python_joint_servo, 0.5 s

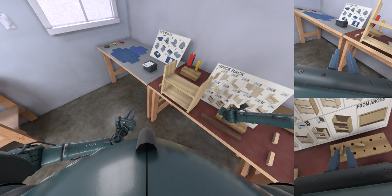R joints 72 65 -123 84 19 -48 -56, 468 -550 846, 47 -53 -71, -75 -66 0, 19. L joints 26 38 -84 98 -60 -55 -69, 464 102 878, 95 -24 -19, -25 -97 0, 20. Torso joints 505. Base. Head 0 49. Camera 108 0 1430, 66 0 -75, 0 -100 0
right.servo_j([1.256, 1.126, -2.154, 1.473, 0.325, -0.832, -0.981])
right.gripper.move(0.019)
left.servo_j([0.458, 0.659, -1.467, 1.718, -1.051, -0.954, -1.211])
left.gripper.move(0.020)
torso.move(0.505)
base.move(0.000, 0.000, 0.000)
head.move(-0.001, 0.850)

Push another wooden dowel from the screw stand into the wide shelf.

right.servo_j([1.206, 1.088, -2.148, 1.414, 0.301, -0.806, -0.936])
head.move(-0.001, 0.849)
